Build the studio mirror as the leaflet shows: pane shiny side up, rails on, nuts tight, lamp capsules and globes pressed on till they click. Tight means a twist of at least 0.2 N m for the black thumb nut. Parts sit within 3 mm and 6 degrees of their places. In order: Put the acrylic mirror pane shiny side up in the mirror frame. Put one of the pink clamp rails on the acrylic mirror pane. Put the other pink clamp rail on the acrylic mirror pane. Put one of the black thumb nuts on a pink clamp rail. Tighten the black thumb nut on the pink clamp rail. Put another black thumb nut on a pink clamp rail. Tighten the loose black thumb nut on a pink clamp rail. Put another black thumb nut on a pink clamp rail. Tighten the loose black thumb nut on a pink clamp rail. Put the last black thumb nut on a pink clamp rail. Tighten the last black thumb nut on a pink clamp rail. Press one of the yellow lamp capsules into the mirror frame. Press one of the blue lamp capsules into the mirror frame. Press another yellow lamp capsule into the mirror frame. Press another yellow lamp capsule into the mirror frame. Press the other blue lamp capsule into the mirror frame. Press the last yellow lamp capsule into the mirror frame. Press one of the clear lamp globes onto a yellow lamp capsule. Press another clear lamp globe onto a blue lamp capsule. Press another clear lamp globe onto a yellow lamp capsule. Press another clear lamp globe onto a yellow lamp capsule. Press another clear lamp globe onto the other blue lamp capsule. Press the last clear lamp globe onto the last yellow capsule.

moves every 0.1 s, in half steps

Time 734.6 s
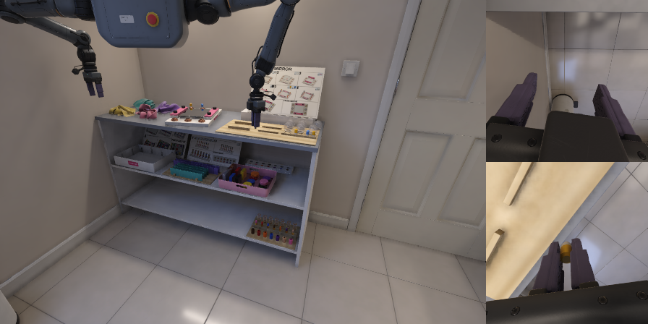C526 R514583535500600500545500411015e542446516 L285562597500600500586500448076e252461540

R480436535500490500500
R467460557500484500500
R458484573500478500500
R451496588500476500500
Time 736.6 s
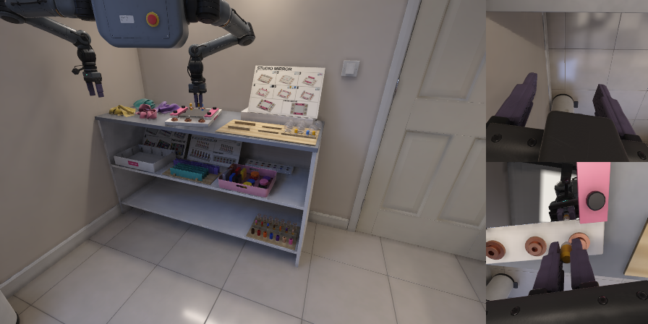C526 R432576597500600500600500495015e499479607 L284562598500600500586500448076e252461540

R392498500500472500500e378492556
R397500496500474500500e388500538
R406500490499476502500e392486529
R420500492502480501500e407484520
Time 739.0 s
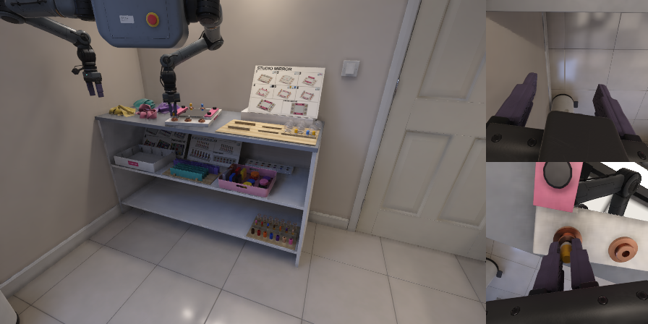C526 R394589594500600500598500520015e455485616 L284562597500600500586500448076e252461540

R500506500500538500500
R500504500502538501500
R500504500502538501500
R500504500500536500500
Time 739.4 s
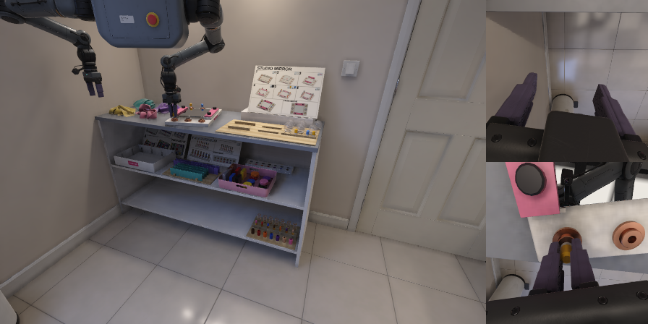C526 R394590594500600500600500495015e457489614 L285562597500600500586500448076e252461540

R500502500500522500500
hold
hold
R500506500
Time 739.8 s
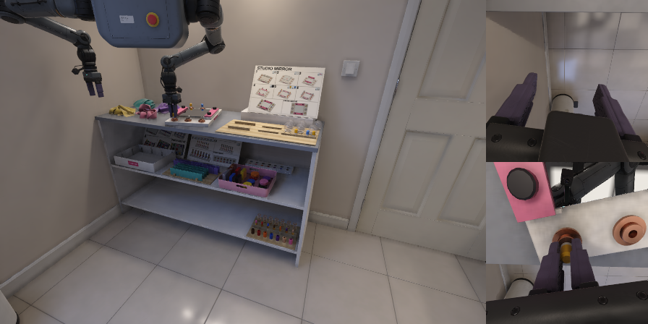C526 R394590594500600500599500485015e458490614 L284562597500600500586500448076e252461540

R500512500
R500514500
R500516500
R500520500
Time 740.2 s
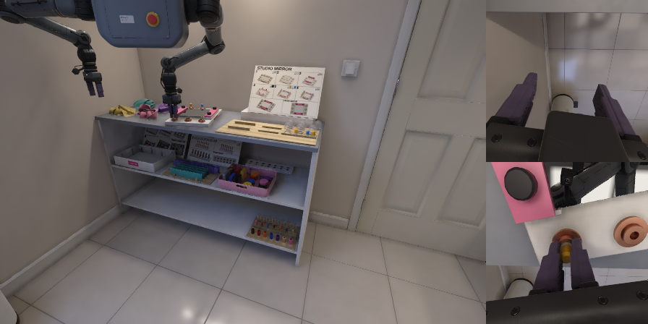C526 R394591594500600500599500485015e458491614 L285562598500600500586500448076e252461540

R500522500
hold
hold
R499514502
R499506502
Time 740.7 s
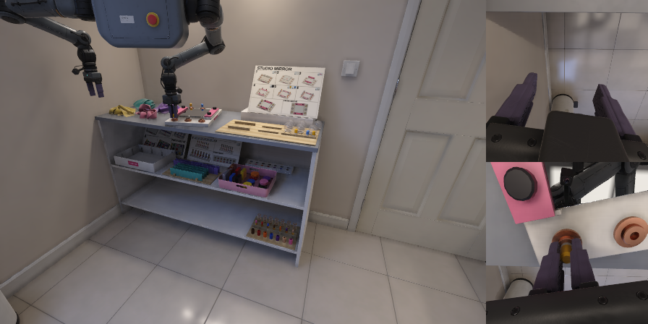C526 R394591594500600500599500485015e458491614 L285562597500600500586500448076e252461540

R499500502
R499496502
hold
hold
R499496502500500500514
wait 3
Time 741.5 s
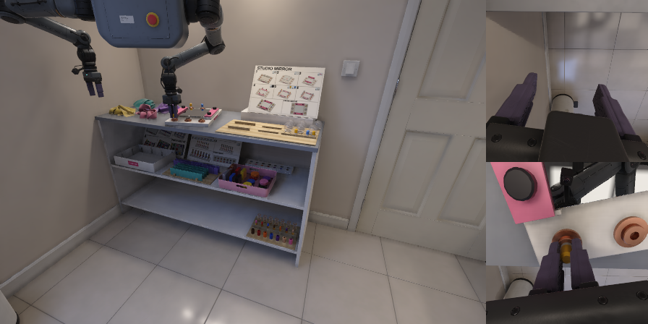C526 R394591594500600500599500485015e458491614 L285562597500600500586500448076e252461540

hold
R500498500
hold
hold
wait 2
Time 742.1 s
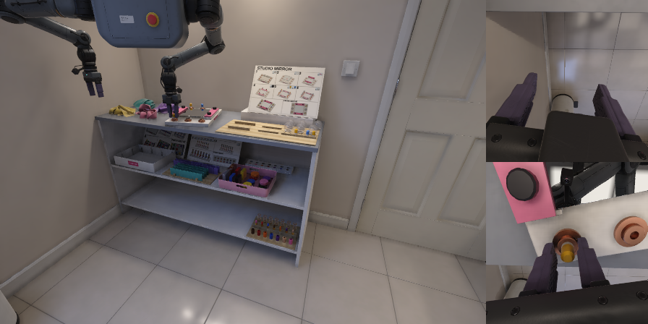C526 R394591595500600500599500485029e458490614 L284562597500600500586500448076e252461540

R500480500e500482507
R503456500
R513440499500498500500e516456516
R531436497500496500500e521436519
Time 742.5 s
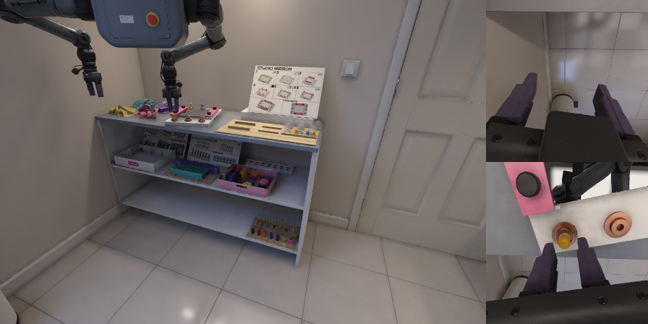C526 R396581594500600500599500486029e459484616 L284562597500600500586500448076e252461540

R555452495500494500500e541442514
R576476492498490499500e568466504
R596492489498486499500e588480493
R606498489500486500500e603488482
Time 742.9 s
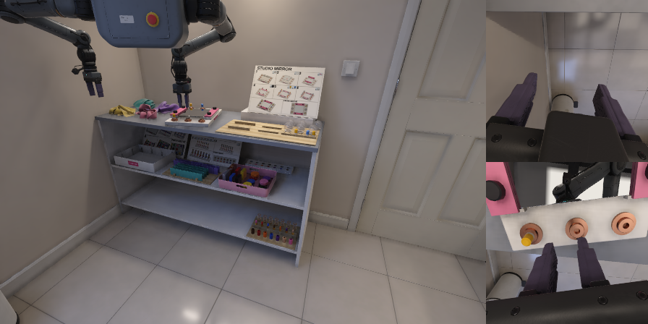C526 R414575593500600500600500494029e473475617 L284562597500600500586500448076e252461540

R608500488500486500500e618496471
R610502487498484499500
R609502484498484499500
R608500483500486500500
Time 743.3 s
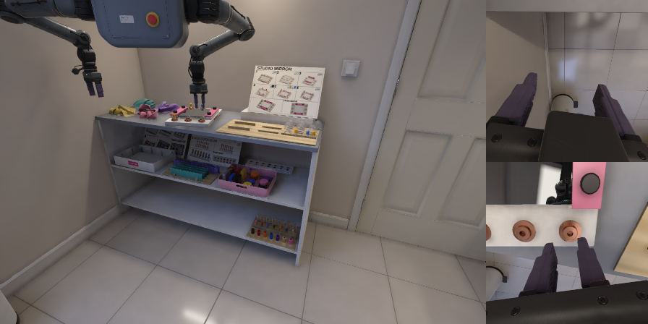C526 R438575590500600500600500506029e498473609 L284562597500600500586500448076e252461540

R609500481500486500500
R607500480500486500500e616488405
R607500477500484500500e616498381
R609502474500484500500e606490367
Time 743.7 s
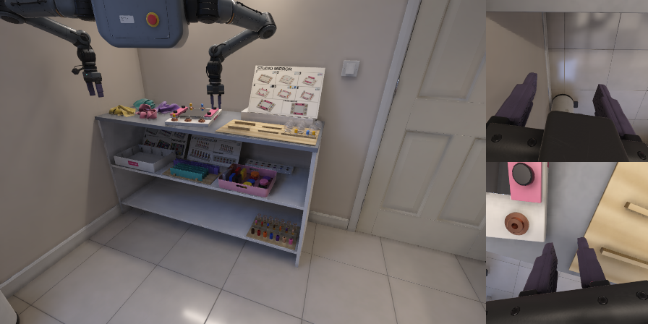C526 R462575585500600500598500517029e525471588 L284562597500600500586500448076e252461540

R606502472500484500500e591486356
R606500472500484500500e571482350
R608500468498486499500e556476351
R606500467500486500500
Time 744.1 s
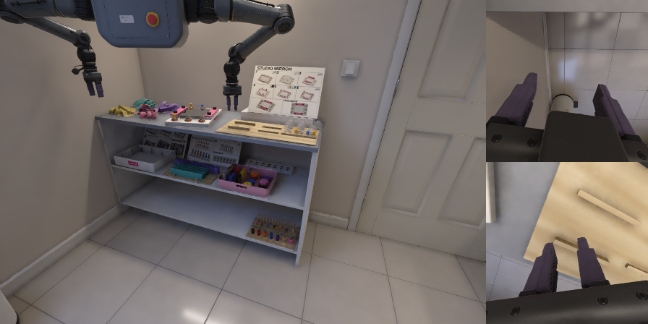C526 R486575579500600500596500528029e542466556 L284562597500600500586500448076e252461540

R603500465500484500500
R602500462500484500500
R602500462500484500500
R602502459501484498500e490476393
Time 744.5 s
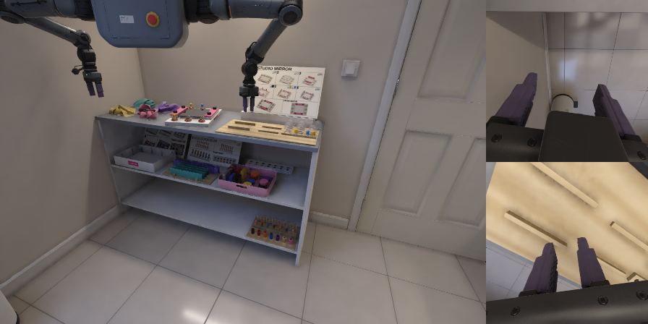C526 R506575572500600500592501538029e544460528 L284562597500600500586500448076e252461540

R600502458501484498500e483480405
R600500455500484500500e484480422
R601500454500486500500e482478436
R599500453500486500500e482480449
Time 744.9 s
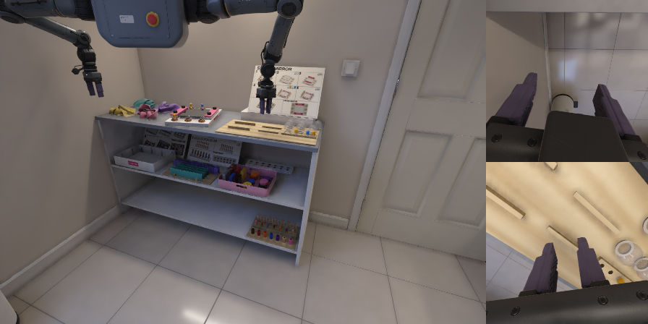C526 R531576561500600500587500549029e541455509 L284562597500600500586500448076e252461540

R596500450500484500500e484482460
R596500450500484500500e485484462
R593500448500486500500
R587500449500486500500
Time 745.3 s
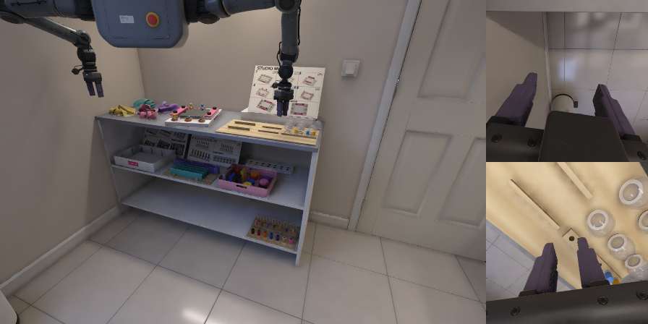C526 R552576550499600500581501559029e538452502 L284562597500600500586500448076e252461540

R576500458501488498500
R561504465501492498500e498498496
R552512471500492500500e502504504
R546520473498492499500e506510512
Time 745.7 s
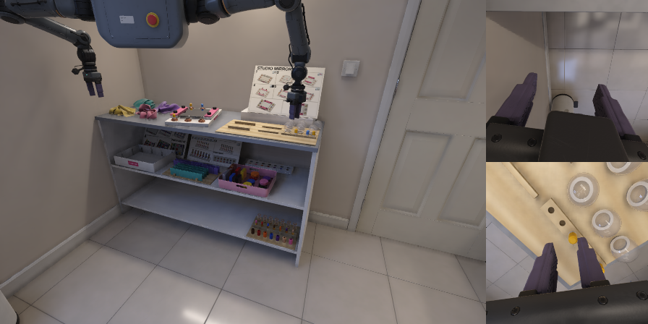C526 R564577543500600500576500564029e537451502 L284562597500600500586500448076e252462540

R530524485e509508519
R513524492500498500500e509504521
R505514496e505500513
hold
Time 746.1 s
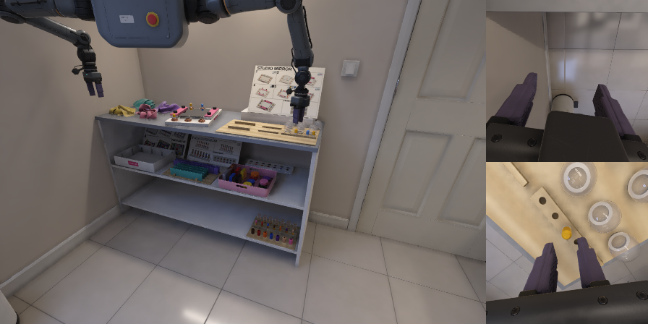C526 R568581541500600500575500566029e539452506 L284562597500600500586500448076e252461540

hold
hold
R499520502e508502520
R498540503e514508539
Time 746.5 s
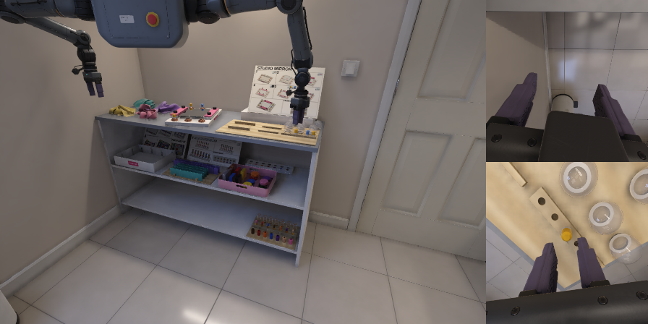C526 R568584541500600500575500566029e540452507 L285562597500600500586500448076e252461540

R497554505e519512560
R497556500e519516567
R498546499e514516554
R500530500e506514536
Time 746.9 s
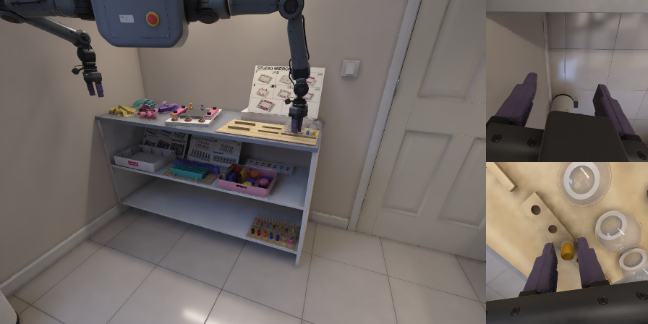C526 R568595541500600500575500566029e543456520 L284562598500600500586500448076e252461540

R500514500
hold
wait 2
R500500500500500500471
hold
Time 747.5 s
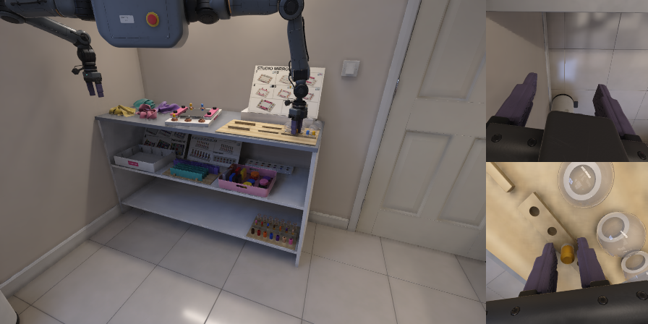C526 R568596541500600500575500566029e544457522 L284562597500600500586500448076e252461540

hold
hold
hold
hold
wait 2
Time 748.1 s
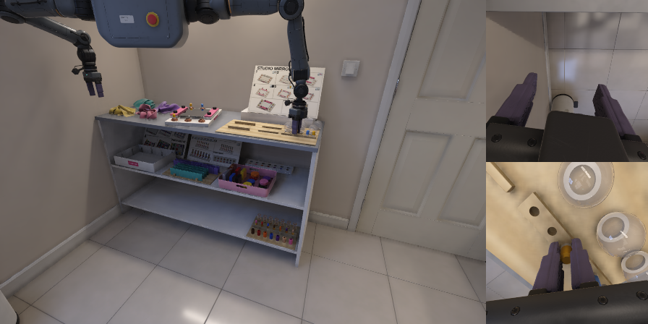C526 R568596541500600500575500566015e544457522 L284562597500600500586500448076e252461540

R500480500
R500456500e492464473
R500436500
R495424504
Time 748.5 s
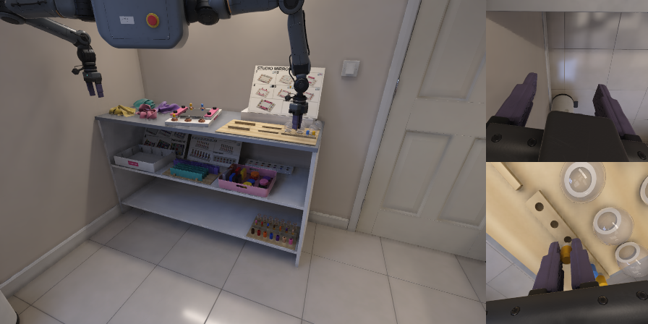C526 R568588541500600500575500566015e542450517 L284562597500600500586500448076e252462540

R476430517500498500500
R455448529500496500500
R434472542499494502500e495488487
R422490548499494502500e501502498
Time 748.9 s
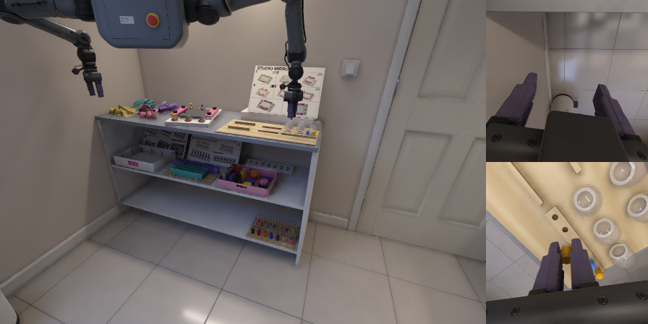C526 R559576547500600500573500568015e540443510 L285562597500600500586500448076e252462540

R415500558500494500500e506510512
R411502560500492500500e509516521
R410500562502492501500e510520527
R409500563502492501500e512524535
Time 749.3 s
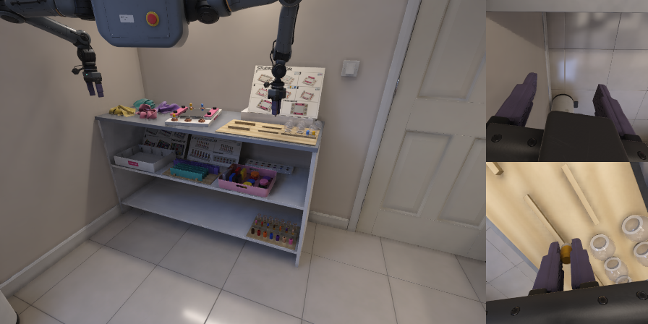C526 R542576558500600500570500572015e541446514 L284562597500600500586500448076e252461540

R411500564499492502500e514530546
R414500567499492502500e514536556
R416500568500492500500e512540562
R417500569500492500500
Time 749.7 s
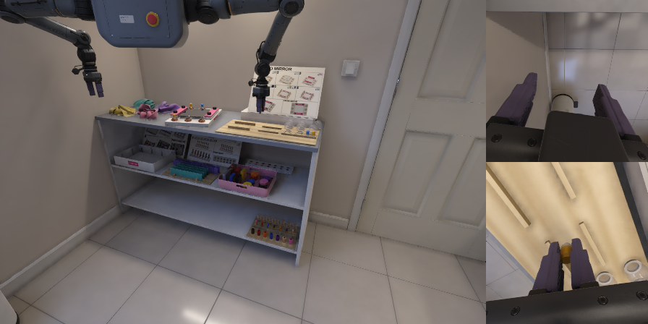C526 R522576572500600500565500576015e544454526 L285562597500600500586500448076e252461540

R419500570500492500500
R421500574500492500500
R422500577500492500500
R422500577500492500500
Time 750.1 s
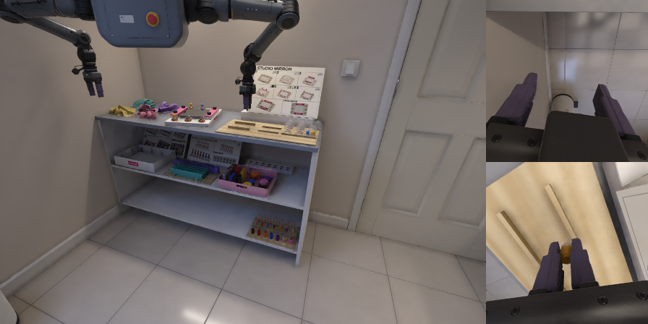C526 R502576590500600500560500580015e544464545 L284562597500600500586500448076e252461540

R425500579500492500500
R426500580500492500500
R429500580500492500500e460530602
R430500583501492498500
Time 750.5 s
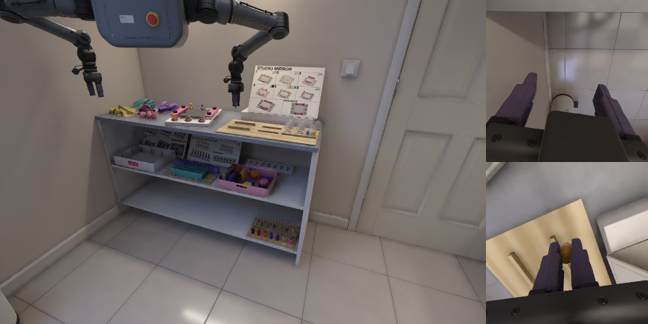C526 R485576607499600500555500584015e537473567 L284562597500600500586500448076e252461540

R433498585501492498500
R433500585500492500500
R433500588500492500500
R436500587500492500500
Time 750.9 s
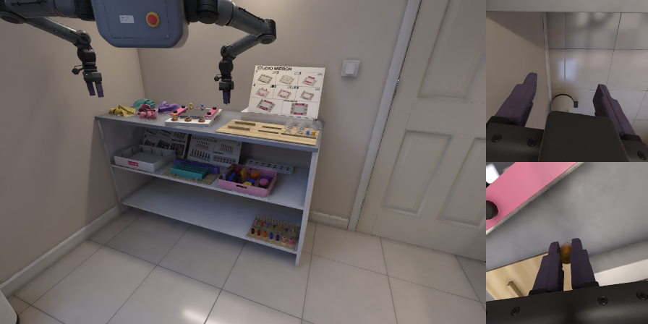C526 R470576626500600500550500587015e524478586 L285562597500600500586500448076e252461540

R440500590500492500500
R441500591500494500500
R445500586501494498500
R448500581503492500500
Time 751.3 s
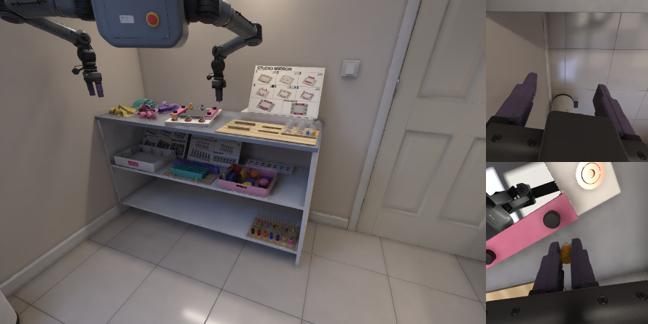C526 R459576643500600499546501589015e508480601 L284562597500600500586500448076e252461540

R459500569502494501500
R467502557500496500500
R471510548500496500500
R472516544502496501500
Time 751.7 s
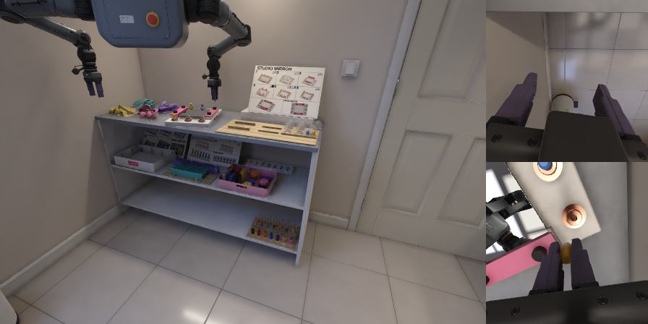C526 R450576658500600499542501591015e494481609 L285562597500600500586500448076e252461540

R482520529
R492520514
R499514504
hold
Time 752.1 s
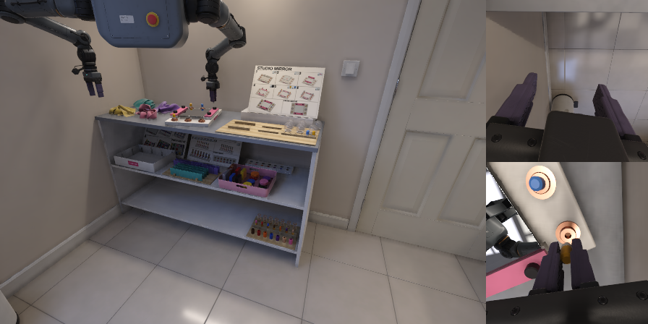C526 R446580663500600500540500591015e489483611 L284562597500600500586500448076e252461540

R500500500
R500500500
hold
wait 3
R502518501
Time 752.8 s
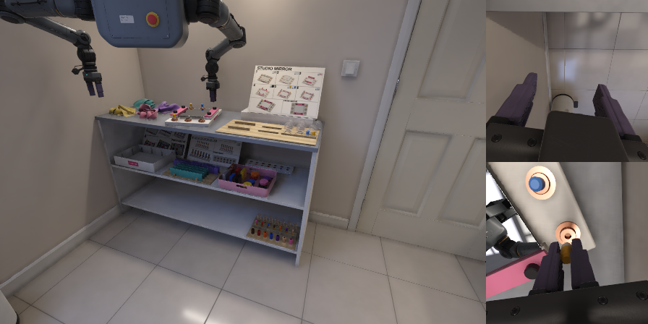C526 R446580663500600500540500591015e489483611 L284562597500600500586500448076e252461540

R502536501
R501538498
R500528500500502500500
R502518501500516500500
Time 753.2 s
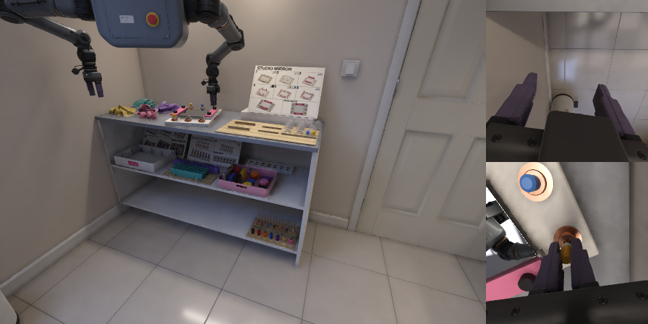C526 R447587663500600500541500591015e486486611 L284562597500600500586500448076e252461540

R500512500500530500500
R499506502501536498500
R499504502501538498500
R500504500500538500500
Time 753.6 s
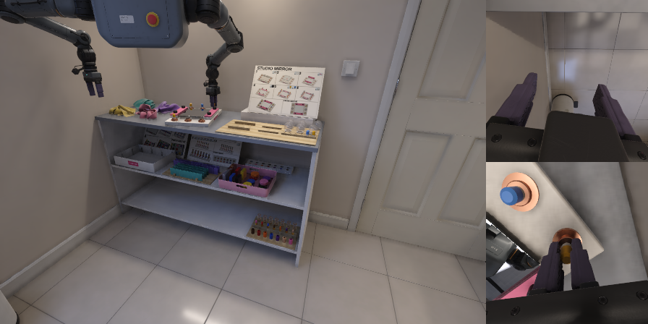C526 R447590663500600500563500578015e485489610 L284562597500600500586500448076e252461540

R500502500500534500500
R500500500500522500500
hold
hold
